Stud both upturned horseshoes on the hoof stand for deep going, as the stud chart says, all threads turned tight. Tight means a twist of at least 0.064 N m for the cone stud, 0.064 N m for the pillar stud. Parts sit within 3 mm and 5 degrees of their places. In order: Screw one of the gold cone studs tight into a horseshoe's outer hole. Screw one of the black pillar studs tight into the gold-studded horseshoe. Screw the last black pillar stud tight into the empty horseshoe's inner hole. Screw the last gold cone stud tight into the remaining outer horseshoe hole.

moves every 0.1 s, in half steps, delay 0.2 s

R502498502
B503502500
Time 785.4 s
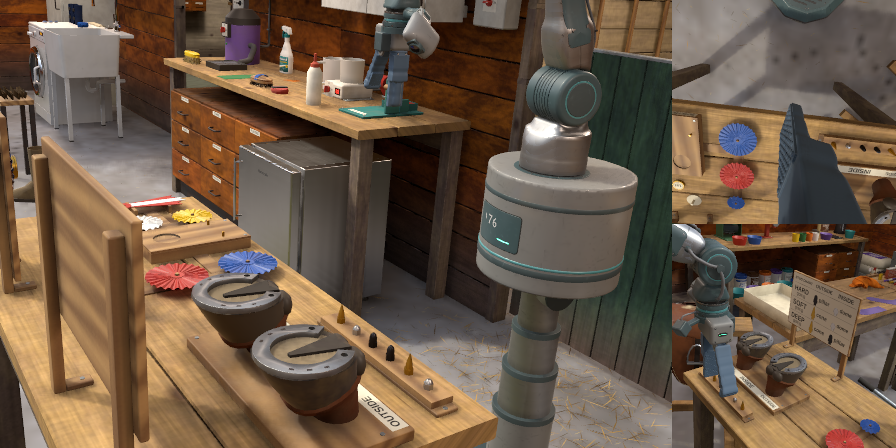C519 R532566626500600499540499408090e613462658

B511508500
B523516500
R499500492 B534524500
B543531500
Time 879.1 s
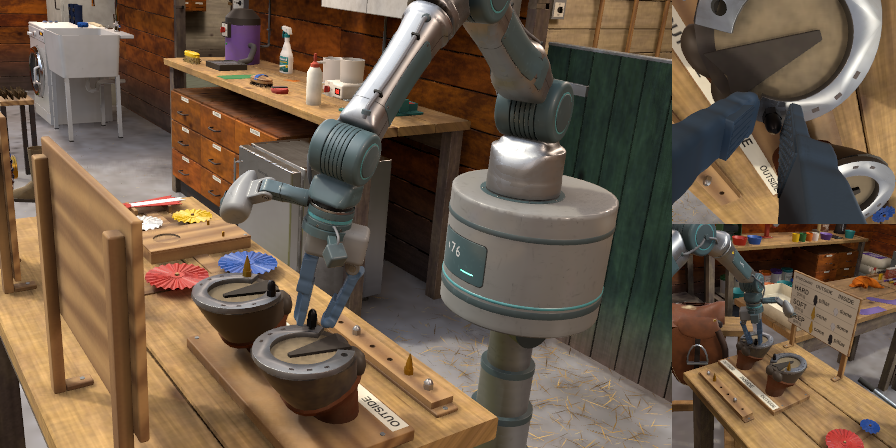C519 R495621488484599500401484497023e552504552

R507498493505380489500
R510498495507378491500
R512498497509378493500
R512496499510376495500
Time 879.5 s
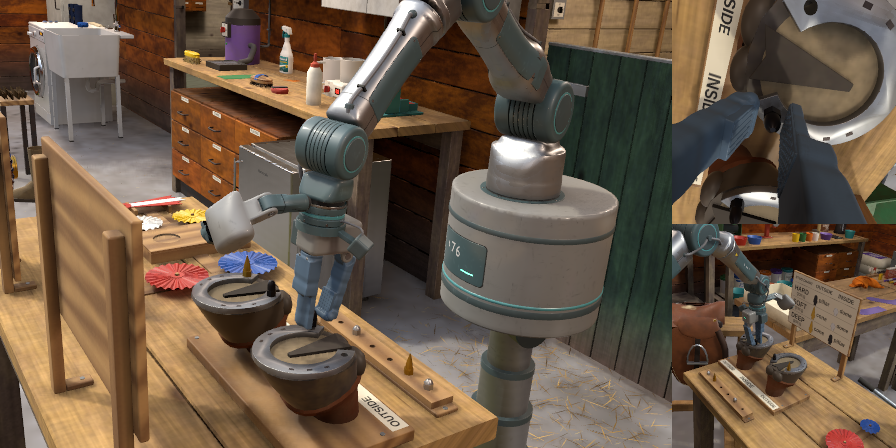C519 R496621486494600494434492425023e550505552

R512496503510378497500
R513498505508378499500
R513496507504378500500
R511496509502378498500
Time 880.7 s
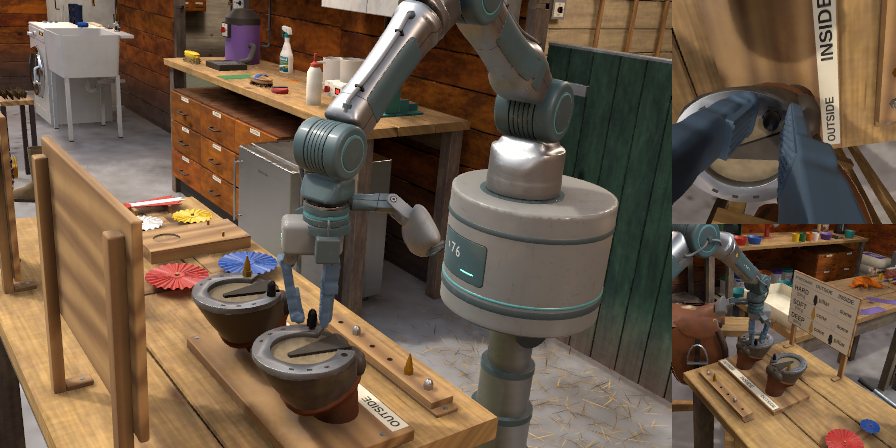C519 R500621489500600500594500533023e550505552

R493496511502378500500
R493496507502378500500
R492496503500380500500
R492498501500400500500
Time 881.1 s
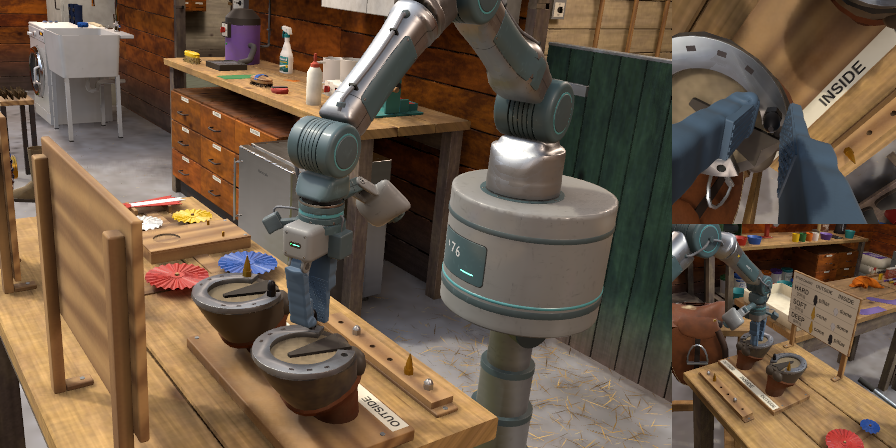C519 R499621490500600500535500594023e549505553

R496498500500426502487
R500498500500460502500
R502496498500486500500
R502496500500498500500
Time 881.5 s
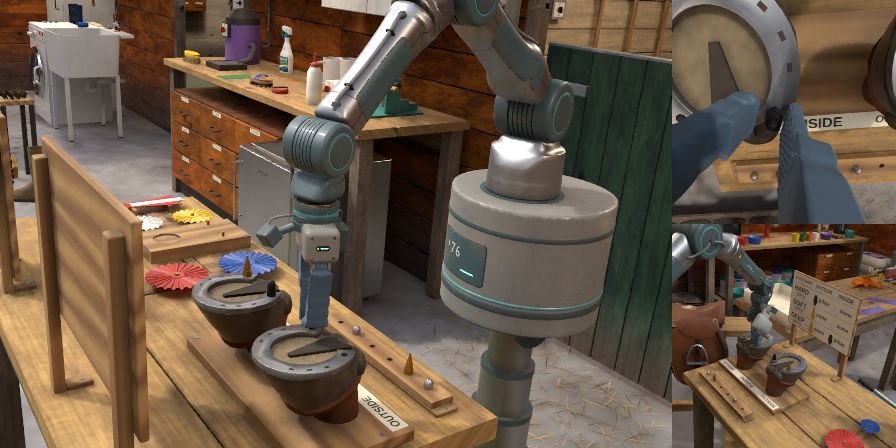C519 R497621490500600500471500596023e549506552

R502496502500500500495
hold
hold
hold
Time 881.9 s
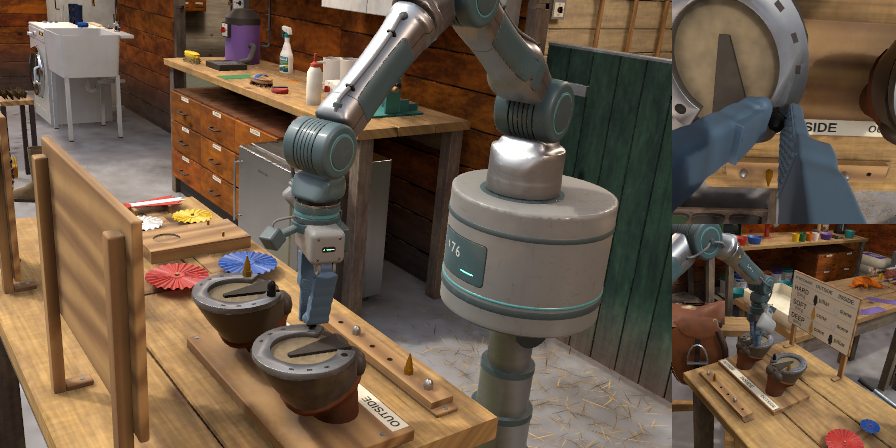C519 R497621489500600501469499595012e549506552

hold
R502498502498524500500
R504498502498552500500
R506498501498586500500
R508498501498608500500
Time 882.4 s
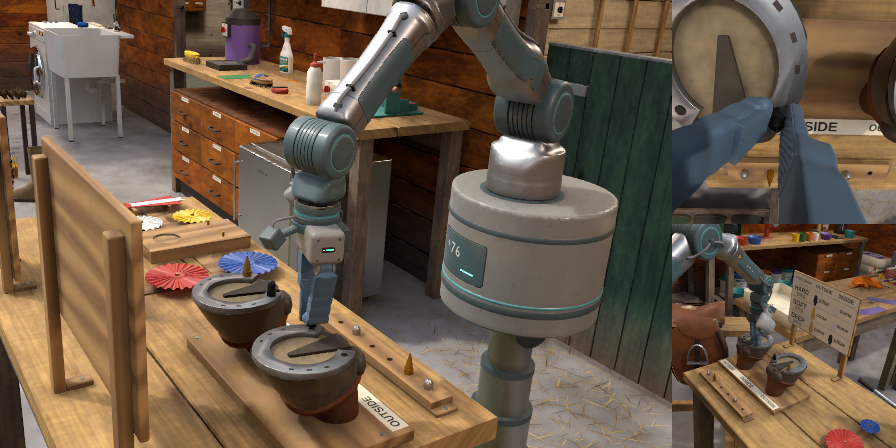C519 R498621489500600501480499598012e549506552

R508498499498618500500
R508498499496620500500
R506498497496622502500
R506498497498622502500
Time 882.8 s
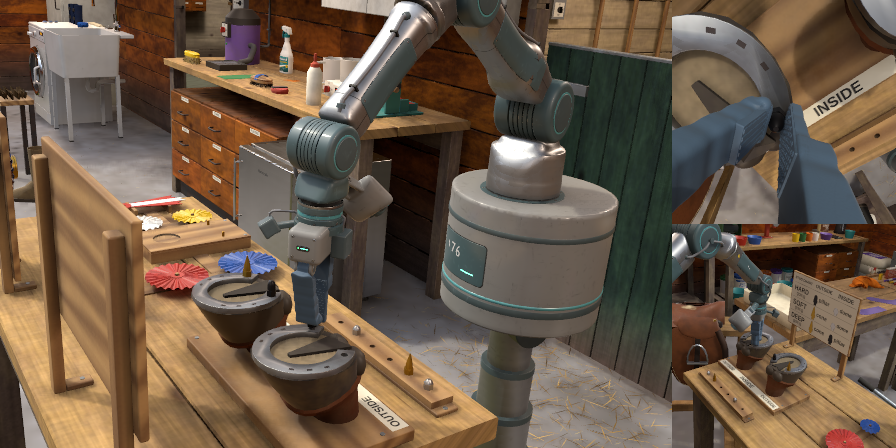C519 R499621489500600501553499585012e549506552

R504498496498622500500
R504498496496622500500
R502498496496622502500
R500498496498622502500
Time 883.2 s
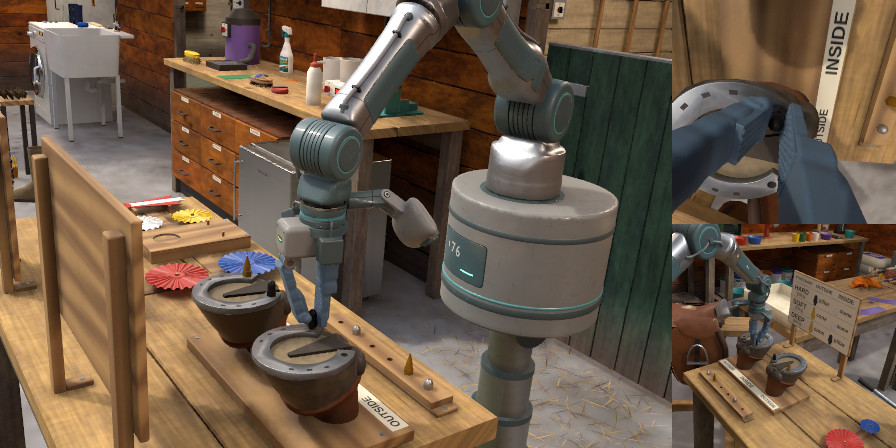C519 R499621488500600501599500514012e550506551

R498498496498622502504
R498498498498622502500
R496498498498622502500
R496498500498622502500
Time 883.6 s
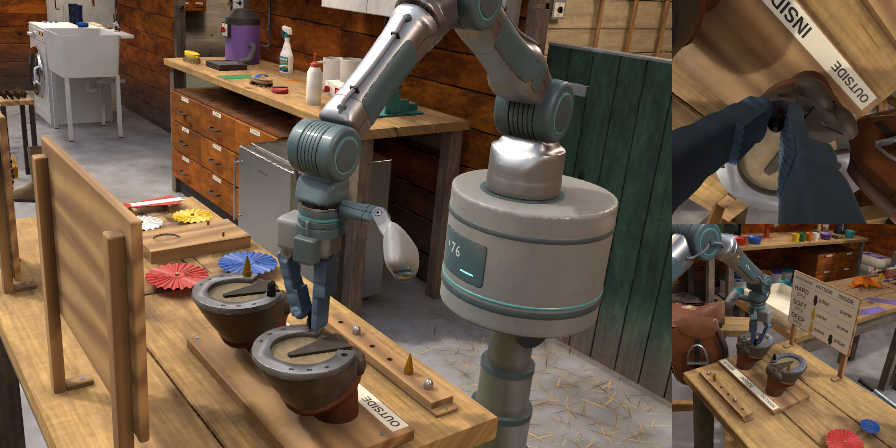C519 R499621487501600500574500433012e549507551

R496498500500622502500
R496498502500622502500
R496498504500622502500
R496498504500622502500
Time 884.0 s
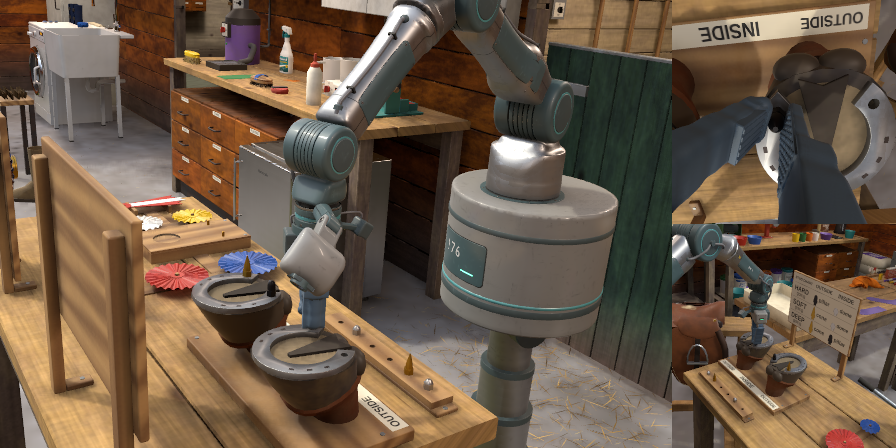C519 R498621486501600500496500400012e548508551

R497498506500622502500
R499498508500622502500
R499498508502622502500
R501498508502618500500
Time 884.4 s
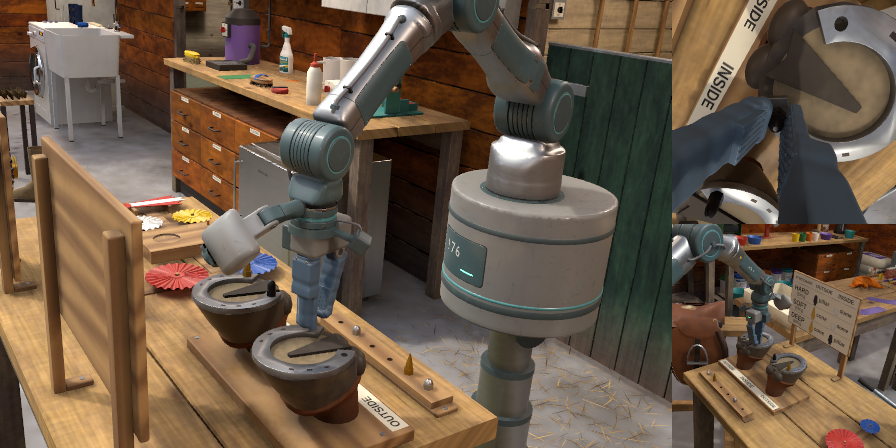C519 R496621487500600499421499439012e548508551

R501498508500598500500
R503498506500572500510
R500496504500538500500
R498496504
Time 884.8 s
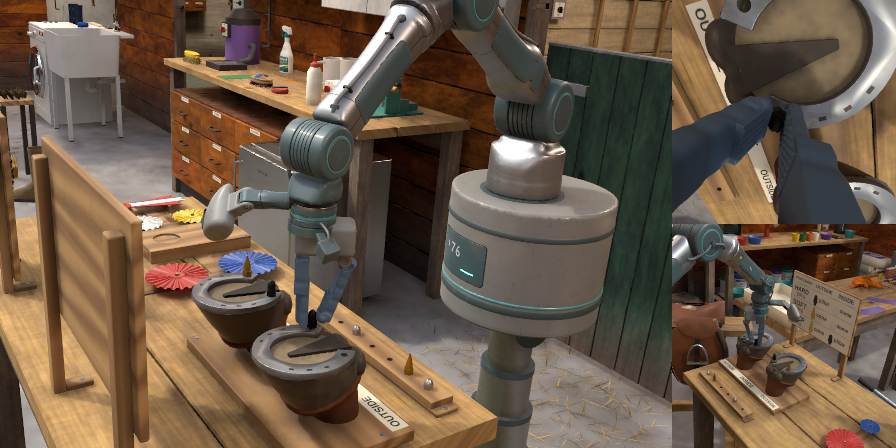C519 R496621488499600500401499511012e548507552

hold
hold
hold
R500498502500500500500
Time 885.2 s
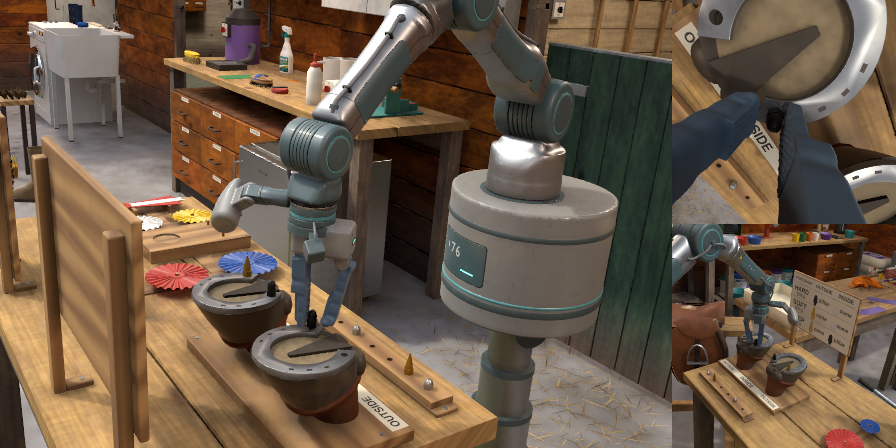C519 R496621488500600500402500522022e548507552

hold
hold
hold
R500496502500476500500
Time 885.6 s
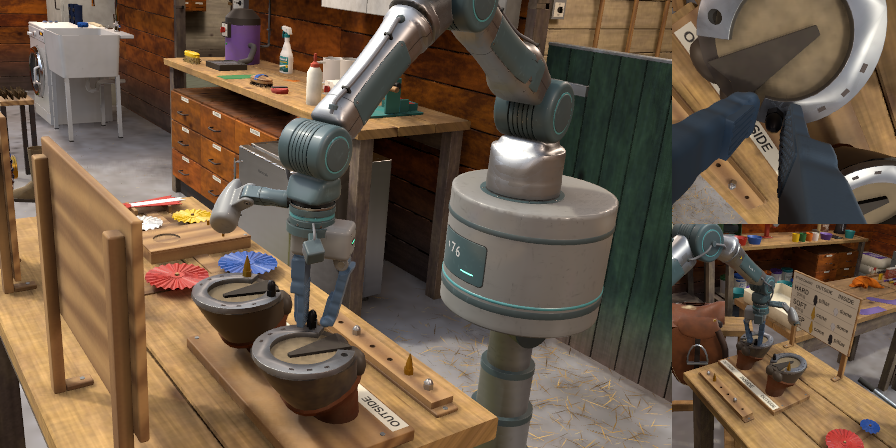C519 R496621488500600500402500522022e548508551

R498496500500448500500
R500496496500416498500
R501496494500392498500
R505498493500380500500
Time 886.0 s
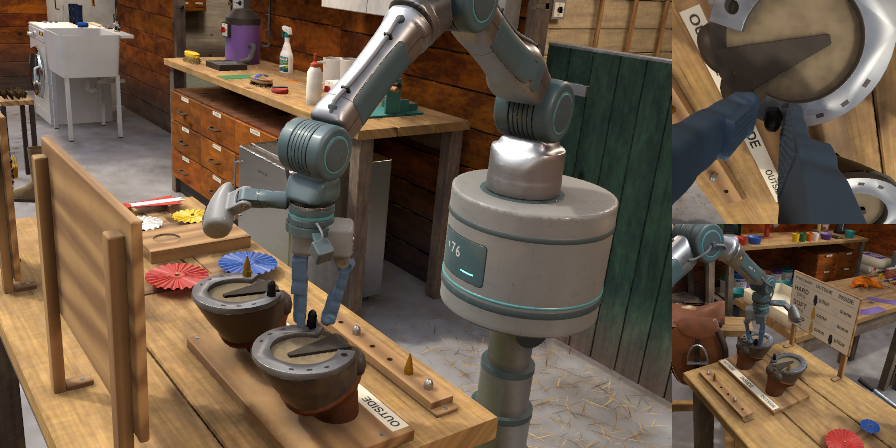C519 R495621487500600500401500488022e547509551

R507498493500378500500
R510496495500378500500
R510496497500378498500
R512496501500378498500
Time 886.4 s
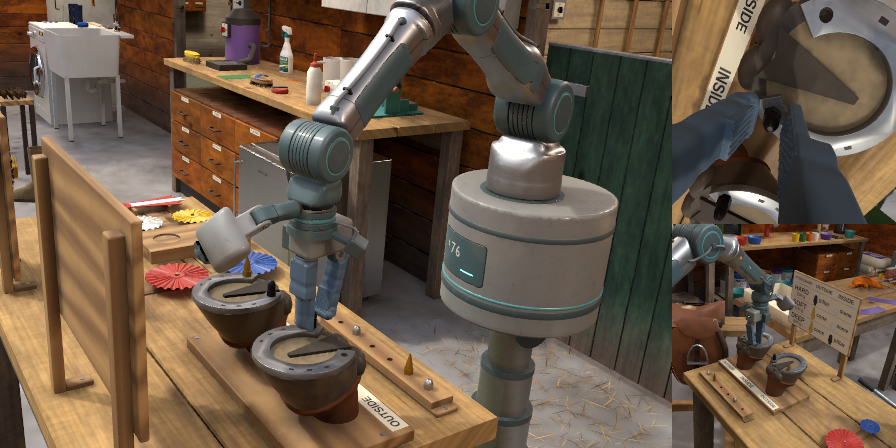C519 R496621486500600501444500417022e548509550

R512498503500378498500
R513496505498378498500
R511496507500378498500
R509496509500380500500
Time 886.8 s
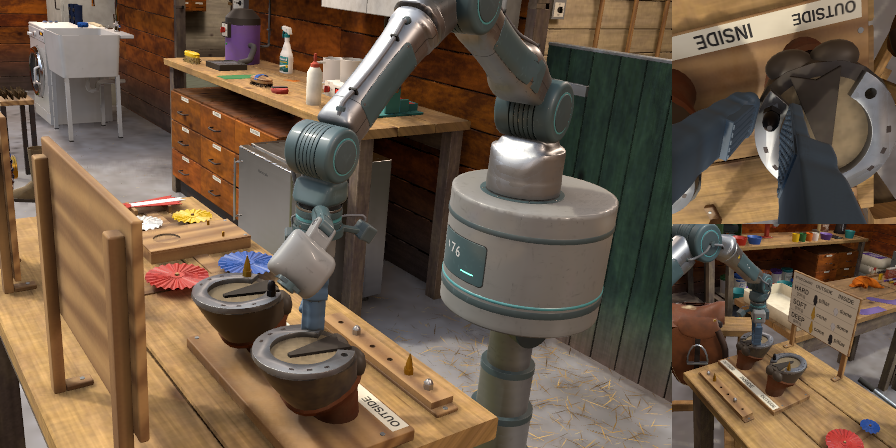C519 R499621485500600500528500404022e549508550

R509498509500380500500
R507496511500378498500
R505496514502378498500
R501496514502378498500
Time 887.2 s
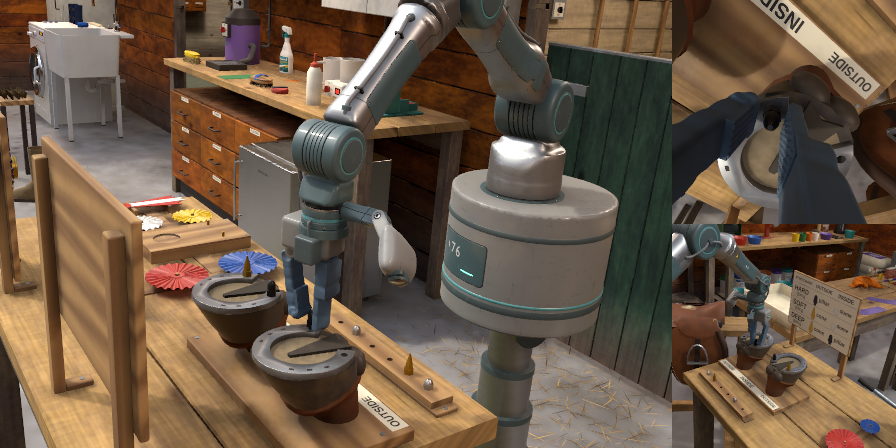C519 R500621487499600500592500460022e550506551

R501498514502378500500
R499498514500378500500
R497496512500378500500
R493496511502378498500
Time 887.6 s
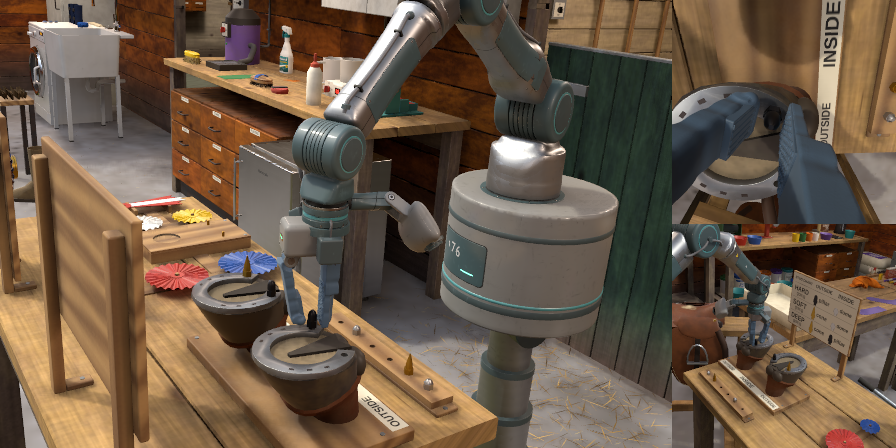C519 R500621489500600500589501545022e550505552

R493498509502378500500
R491498507502378500500
R492496505500382500500
R494496501500402500500
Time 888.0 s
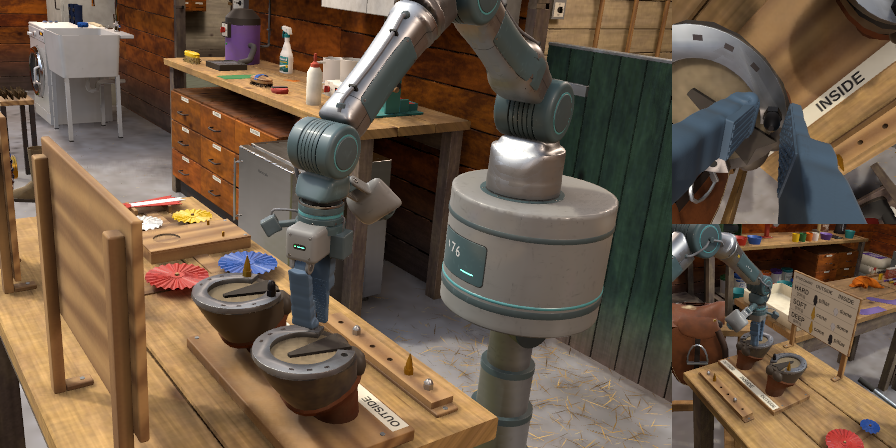C519 R498621490500600500523500597022e549505553

R496498498500430500487
R500498498500462500500
R502498500
hold
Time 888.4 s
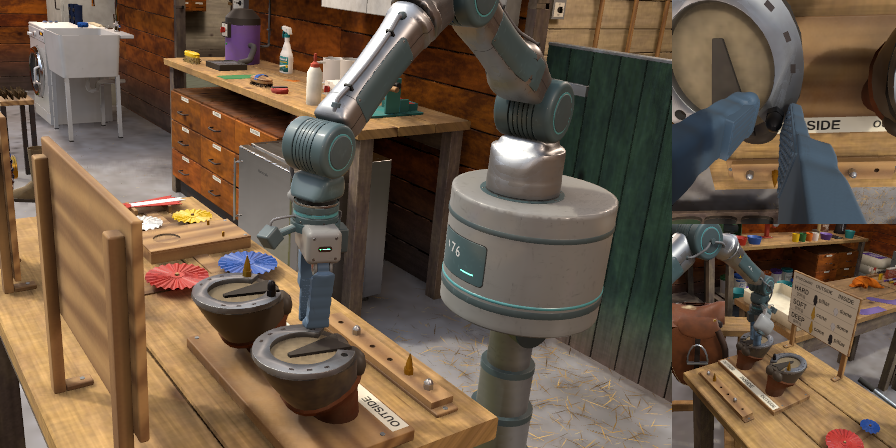C519 R497621490501600500470500595018e548506552

R502496502500502502495
hold
hold
R502496502498500500504
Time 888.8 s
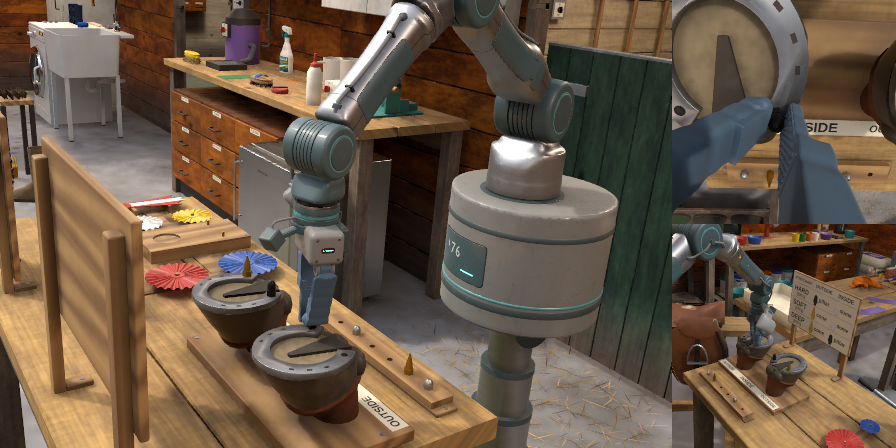C519 R497621489500600501470499595012e549506552

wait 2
R502496502498524500500
R504496504498552500500
R506496501498584500500
R508496501498608500500
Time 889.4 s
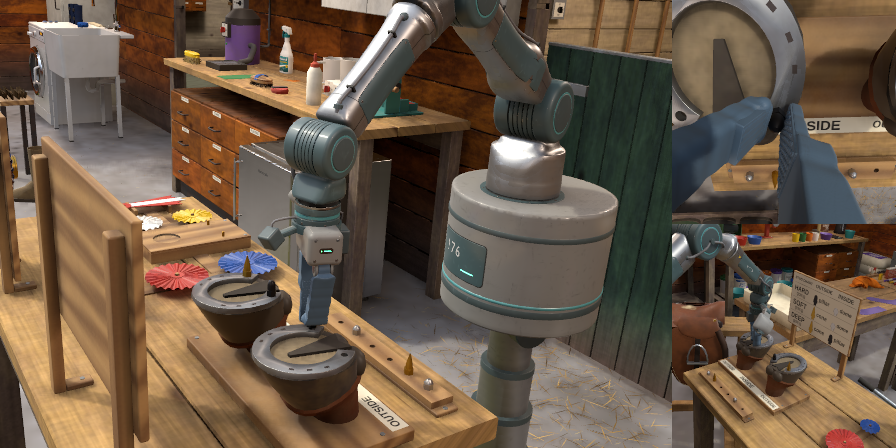C519 R498621489499600501487499599012e549506552

R508496499498620500500
R508496499496622500500
R508496497496622500500
R506496495496622500500
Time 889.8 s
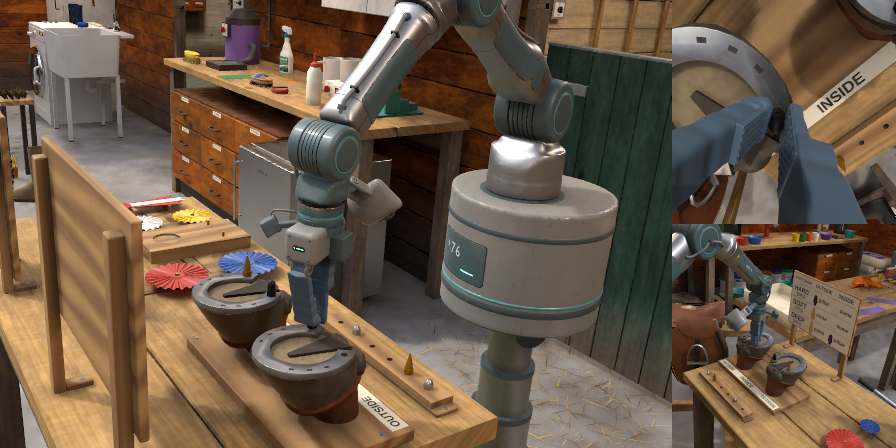C519 R499621489499600501563500578012e549506552

R504496496498622500500
R504496496498622500500
R502496496496622502500
R500496496496620502500
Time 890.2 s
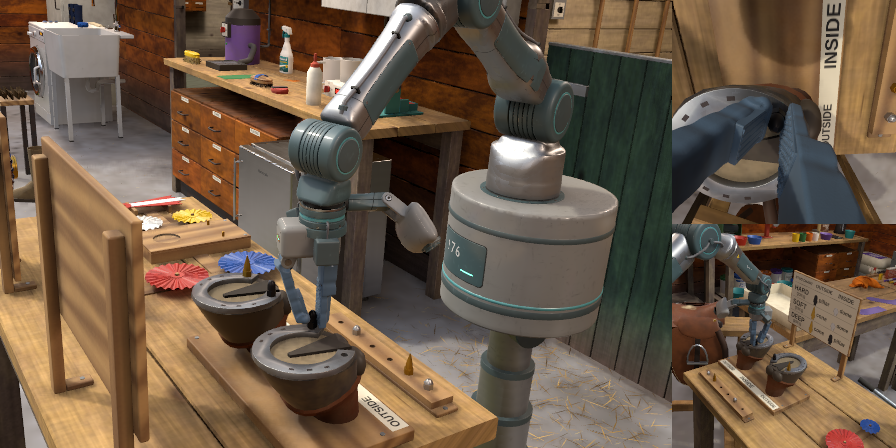C519 R500621488501600501600499502012e549507551

R498496496498620502500
R498496496498622502500
R496496498498622502500
R496496498500622502500
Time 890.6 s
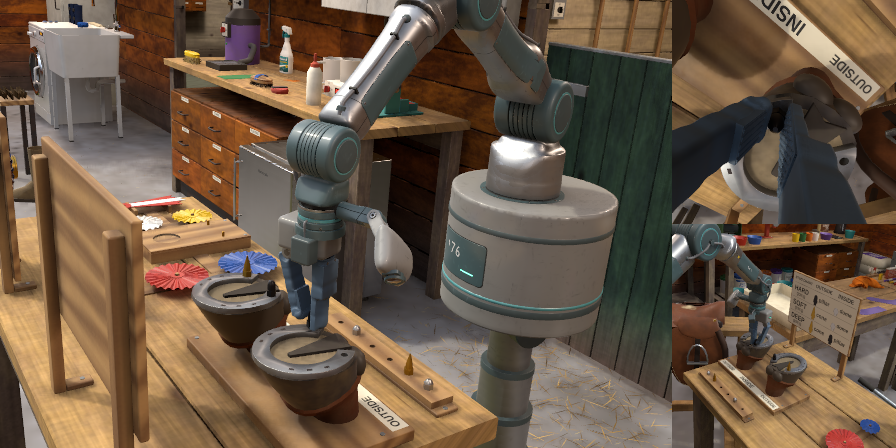C519 R499621487501600500566500425013e549507551

R494496501500622502500
R494496503500622502500
R494496505500622502500
R494496505500622502500
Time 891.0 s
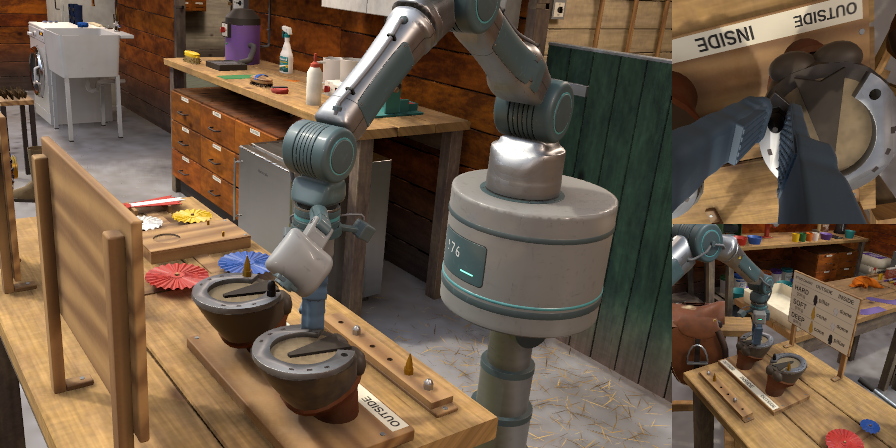C519 R498622486501600499484500401012e548508551

R497496506502622502500
R497496508502622502500
R499496508502622502500
R501496508500618502500
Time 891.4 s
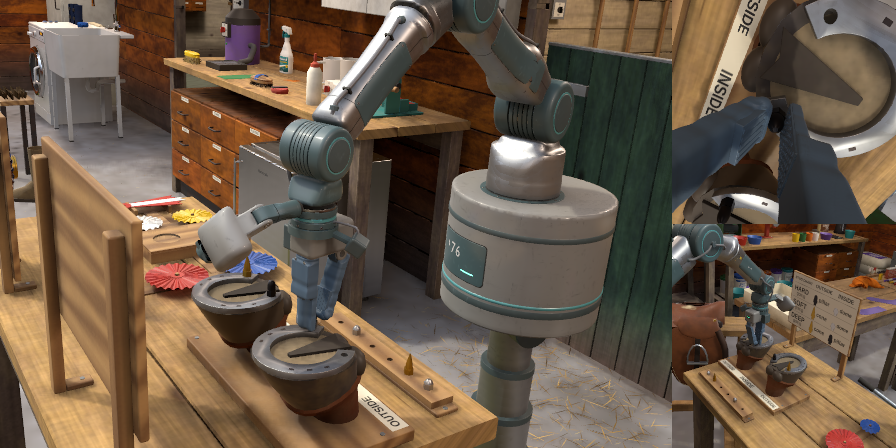C519 R496622487500600499414500449012e548508551

R501496508500598500500
R503496506500572498510
R501496506502538498500
R498496504502514500500
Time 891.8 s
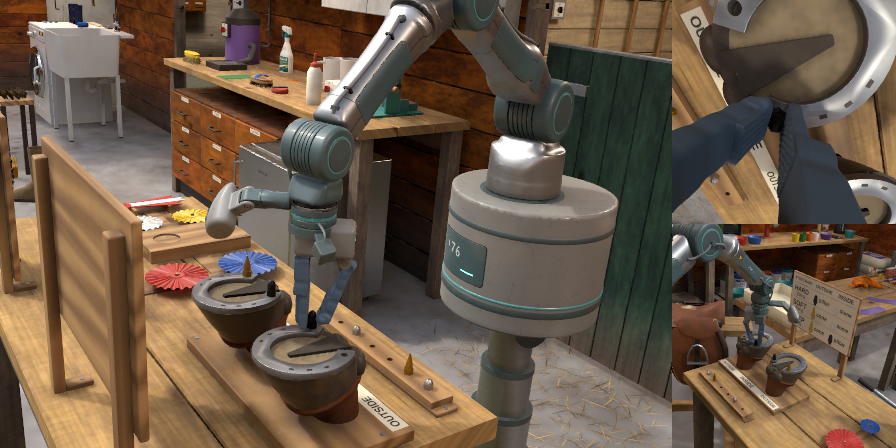C519 R496622488500600499401500517013e548508552

hold
hold
hold
hold
hold
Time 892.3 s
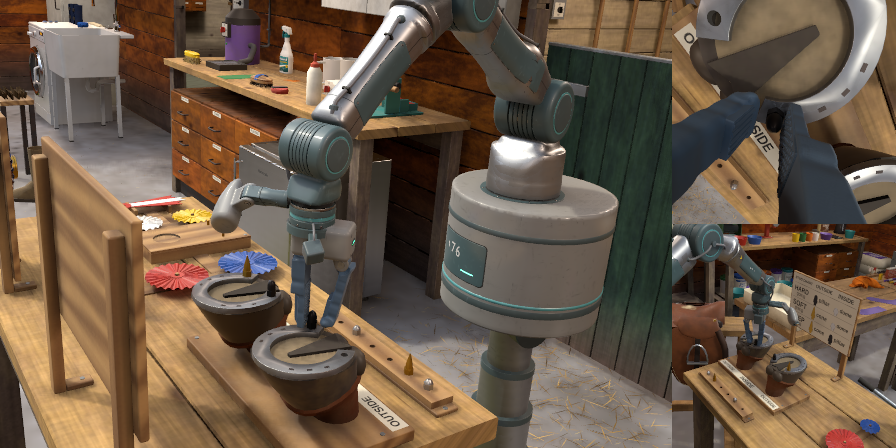C519 R496621488500600500403500523022e548508551

R498498502498474500500
R496498500498446498500
R498498496500414498500
R501496492500392500500
R507498491500378500500
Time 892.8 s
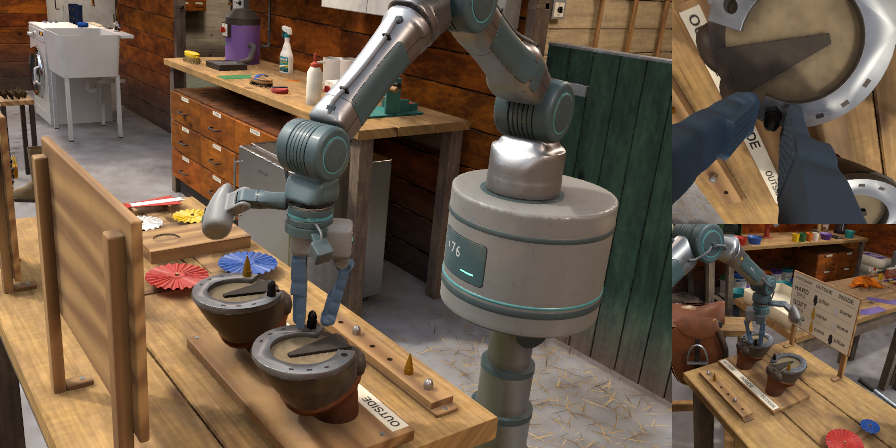C519 R495622488500600500401500488022e547509551

R510496495500376500500
R510496497500376500500
R510496497498376500500
R512498499500376498500
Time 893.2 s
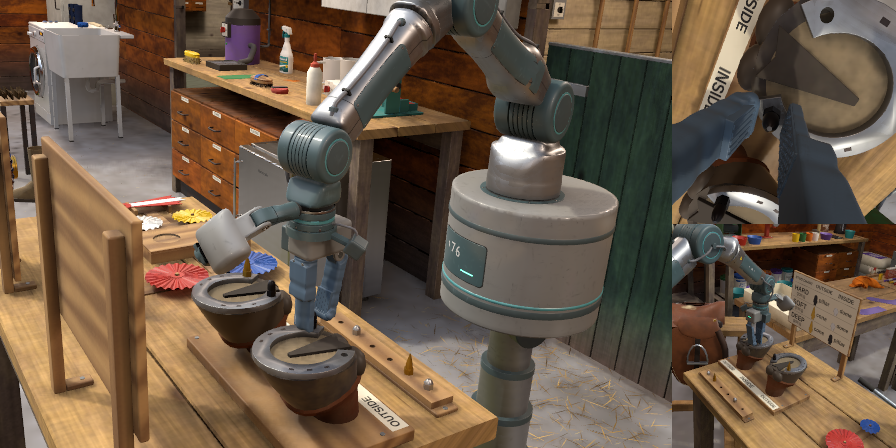C519 R496622486500600500445500416022e548509550

R512498503500376498500
R513498505500376498500
R511496507500376500500
R511496509500378500500
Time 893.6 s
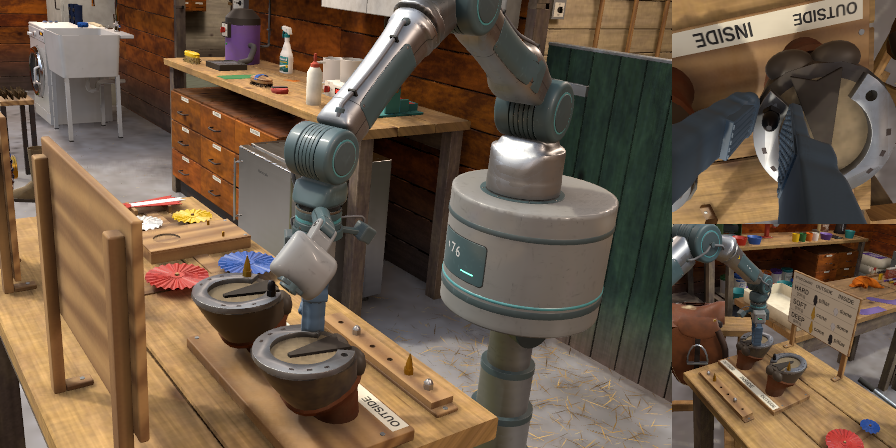C519 R499622485500600500531500405022e549508550

R509496511500378498500
R507496513500376498500
R503496514500376498500
R501496514502376500500
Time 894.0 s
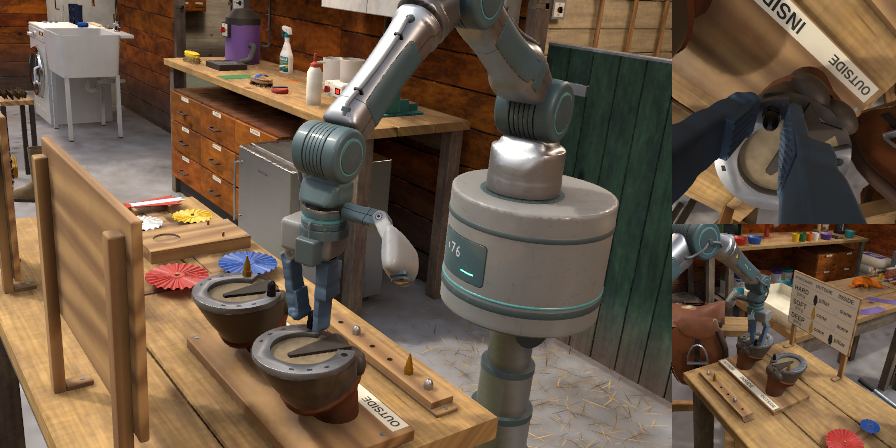C519 R500622487500600500593500464022e550506551

R499498514502376500500
R499498512500376500500
R495496513500376498500
R493496511502376500500
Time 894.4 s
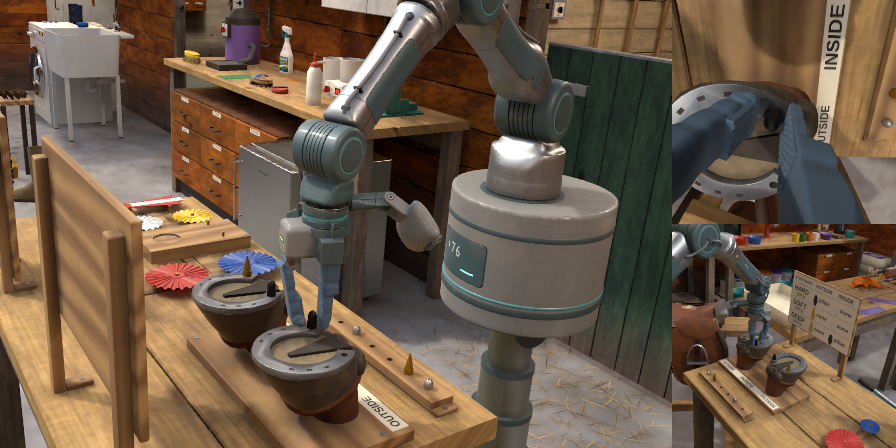C519 R500622489500600499587501549022e550505552

R493496509502376500500
R492498505500378500500
R490496505500382500500
R492498503500402502500
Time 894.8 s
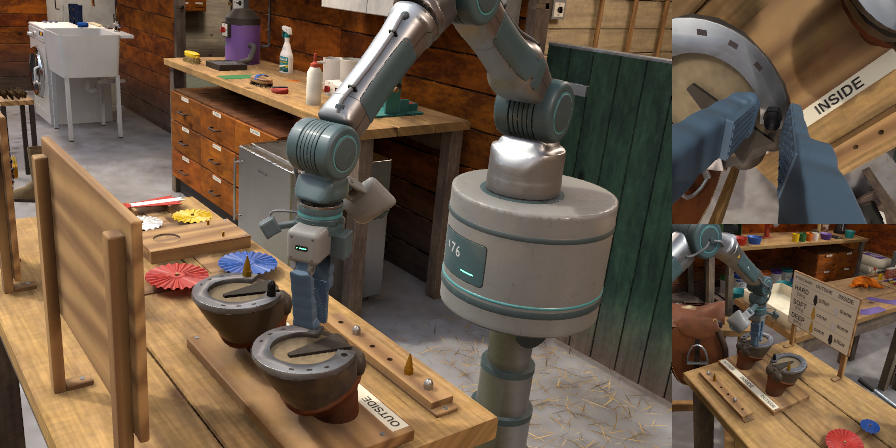C519 R498622490501600500517500599022e549506553

R496498498500428502487
R502498498500460500500
R502496498
R502496502
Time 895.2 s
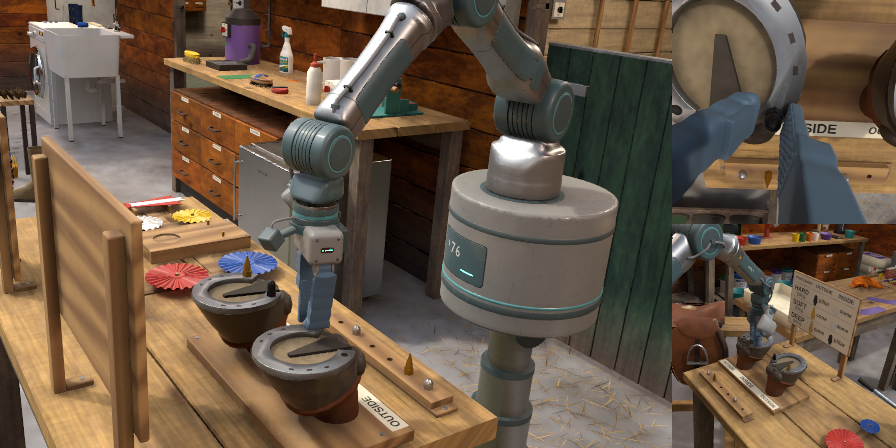C519 R497622489500600500463500593013e548507552

R502496502500502502495
hold
R502496502498500500504
hold
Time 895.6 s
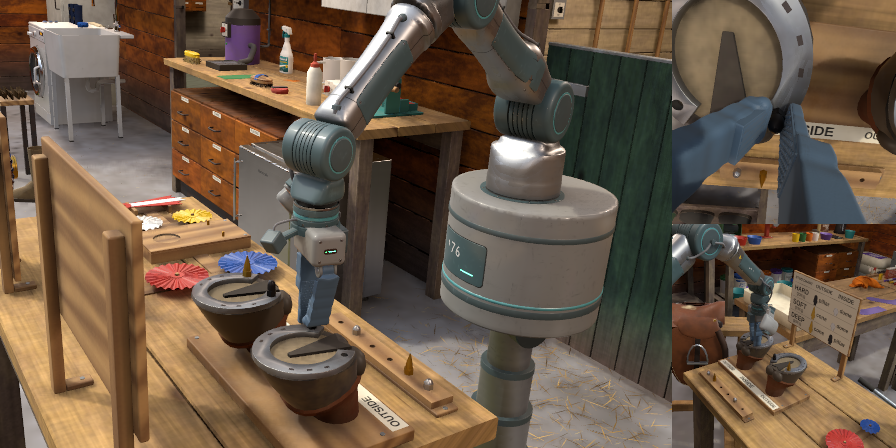C519 R497622489500600501463499593012e548507552

hold
R502496504498524500500
R504496504498552500500
R506496503498584500500
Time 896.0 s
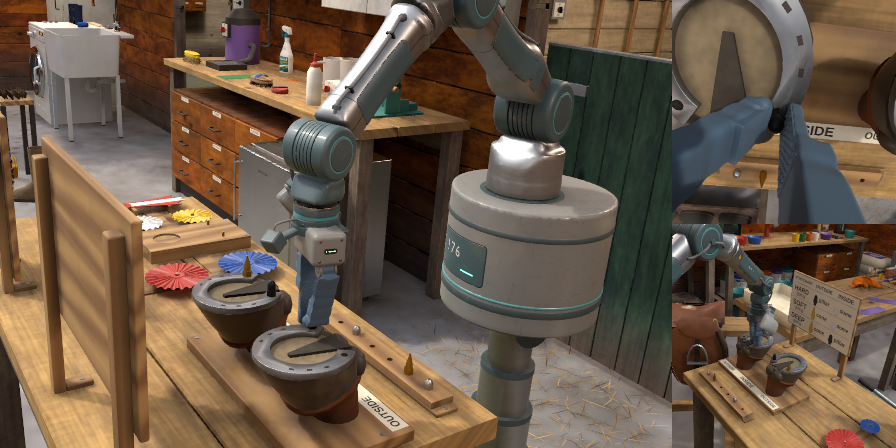C519 R497622489500600500468500595013e548506552

R508496501498608500500
R508496501498620500500
R508496499498622498500
R508496497498622498500
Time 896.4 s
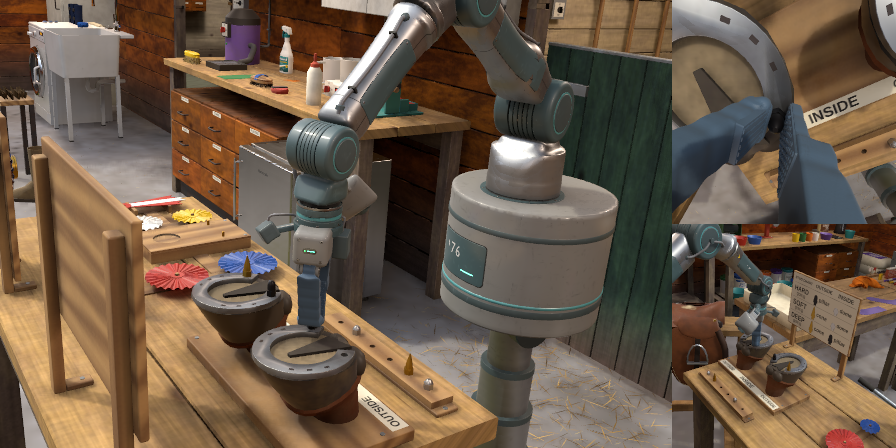C519 R498622489499600501537500593013e549506552

R506496495498622500500
R504496496496622502500
R503496494496622502500
R501496494498622502500
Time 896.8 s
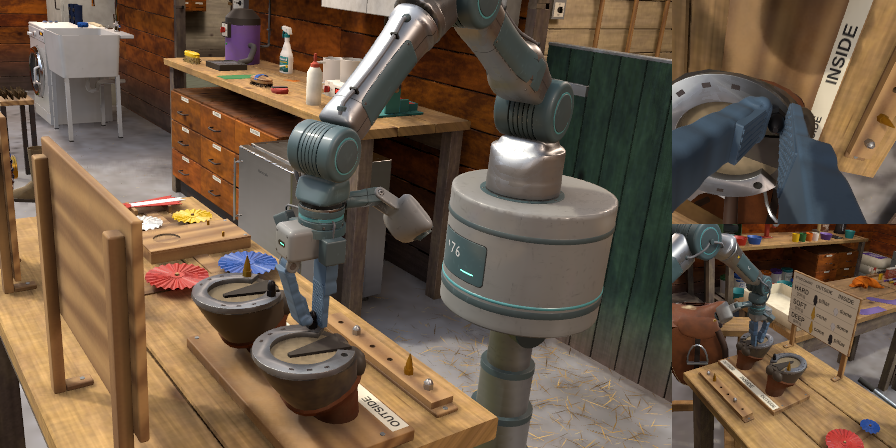C519 R499622489500600501595500531013e549507551

R499496494498622500500
R497496494498622502500
R496496496498622502500
R496496496498622504500
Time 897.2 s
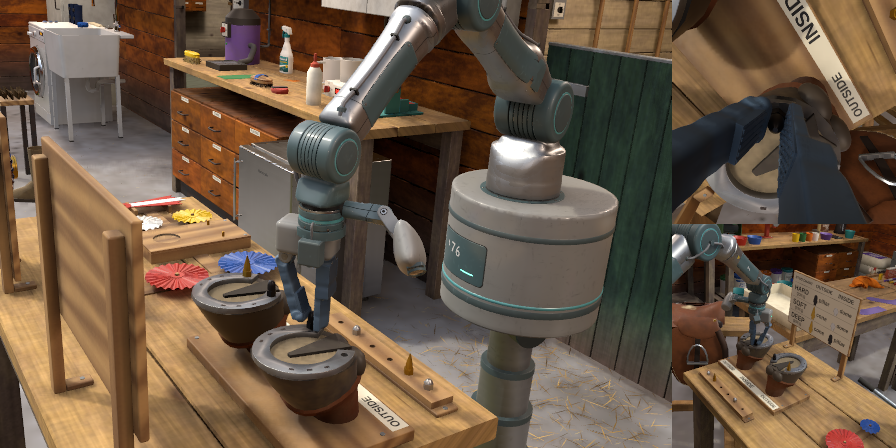C519 R499622487501600501584499446013e549508551

R494496499498622504500
R494496501498620504500
R492496501498622502500
R492496503500622502500
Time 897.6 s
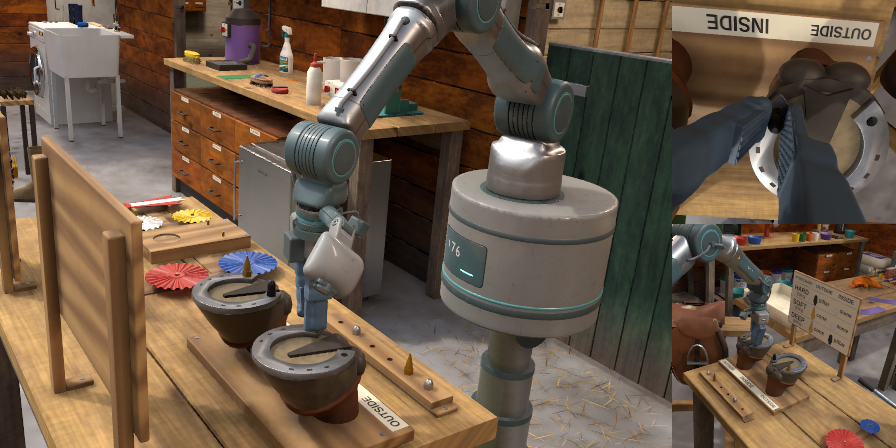C519 R498622486501600500513500401013e549508550

R494496505500622502500
R495496507500622502500
R495496509500622502500
R497496508502622500500
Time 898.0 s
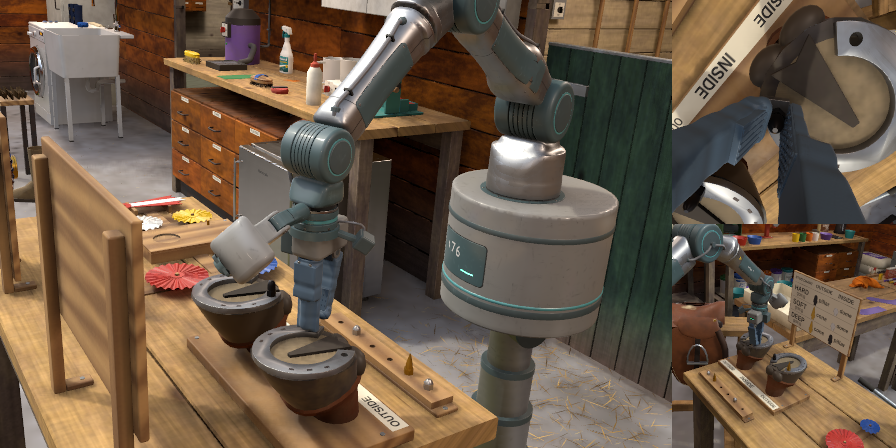C519 R497622487500600499432499426013e548508551

R499496508502618500500
R501496508500596500500
R501496508500570500510
R499496506500538500500
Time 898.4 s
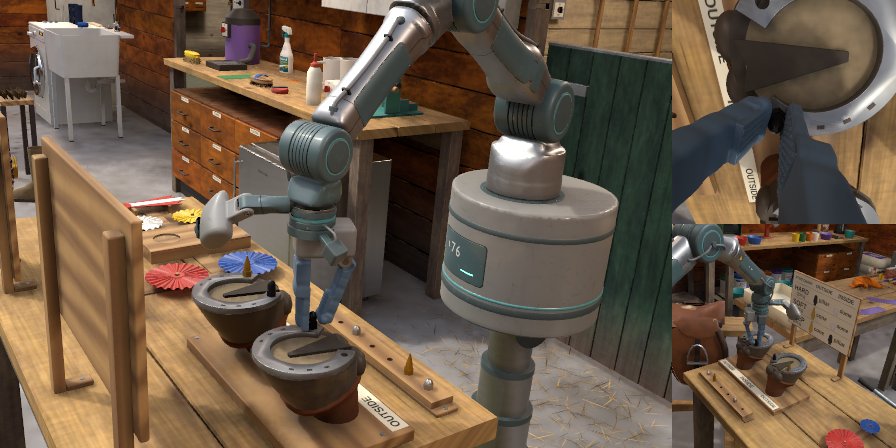C519 R496622488500600499400500498013e548508551

R496496504502514500500
hold
hold
hold
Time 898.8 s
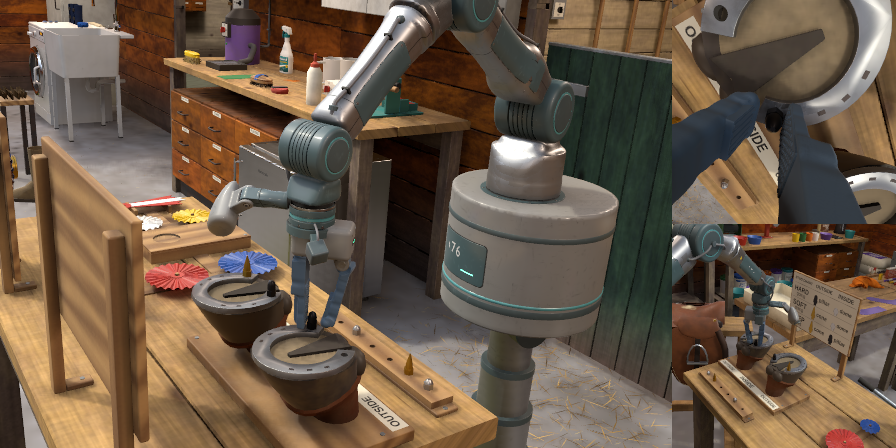C519 R495622488500600500401500516023e547508551

hold
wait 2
R500498502500478500500
R500498500500450500500
R500498496500418498500
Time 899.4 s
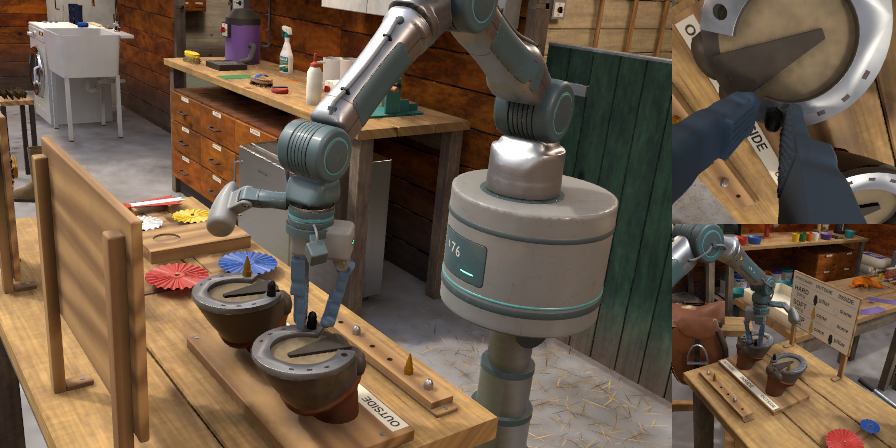C519 R496622488500600500401500514023e547508551

R503496494500396498500
R505498493498386500500
R507496493498384500500
R510496497500382500500
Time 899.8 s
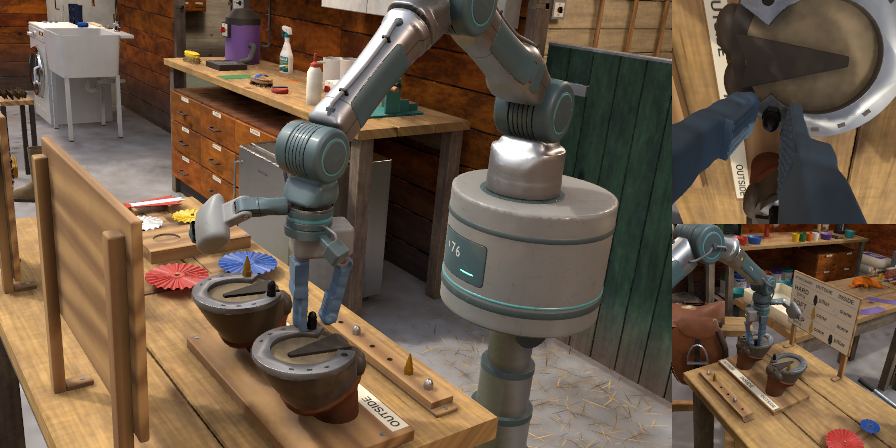C519 R496622487500600500411501454023e547509550

R510496497500382500500
R512498499500382498500
R510496503500384498500
R511496505500384498500
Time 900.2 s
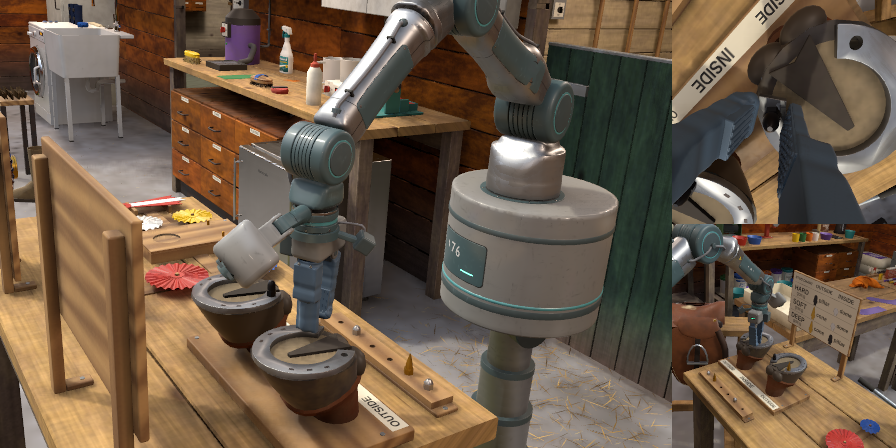C519 R497622485500600500475500403023e549509550

R511496507498382500500
R511498509500382500500
R509496509500382500500
R507496511500384498500
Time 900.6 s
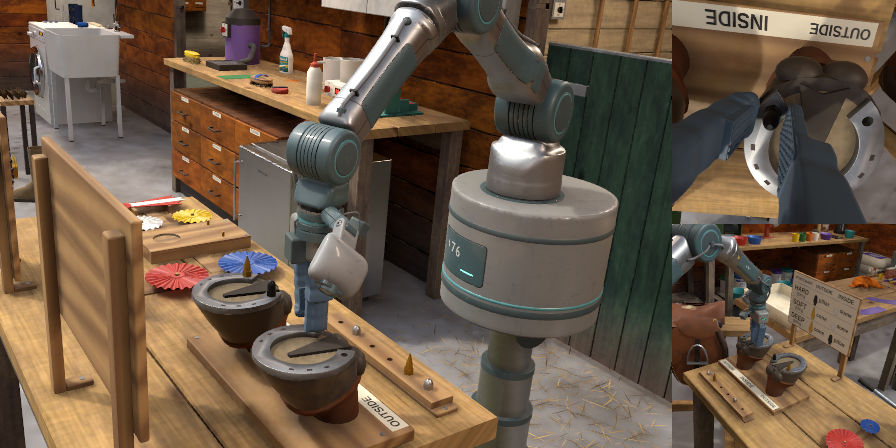C519 R499622486500600499556500417023e550507550

R505496514500384498500
R503498514502382500500
R501498514502382500500
R499498512502382500500
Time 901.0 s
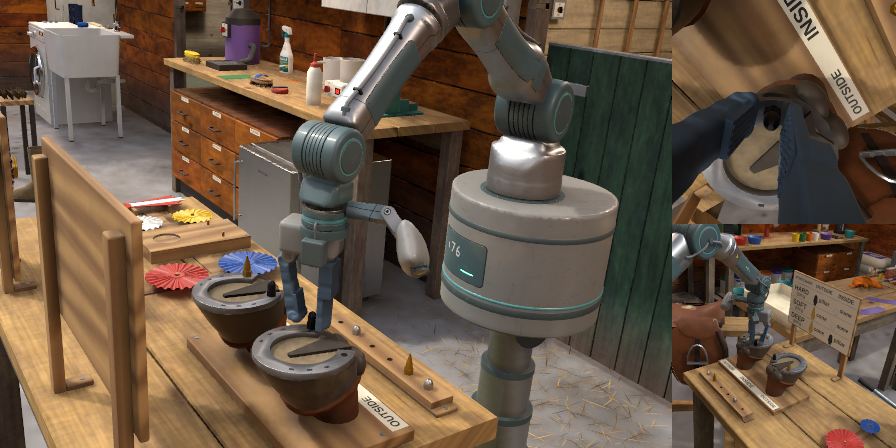C519 R500622487500600499599500486023e550506551

R497496512500388498500
R497496508500406500500
R494496505500432500478
R496496500502464500500
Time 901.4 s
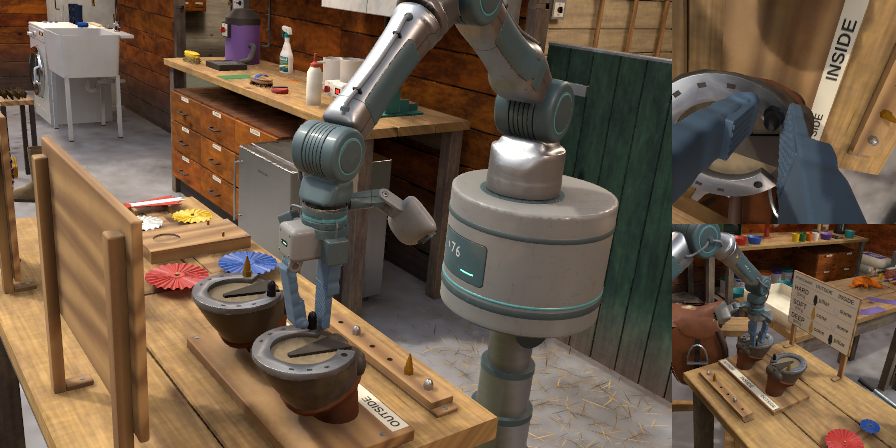C519 R500622489500600499578500563023e549505552

R498498500502488500500
hold
hold
hold
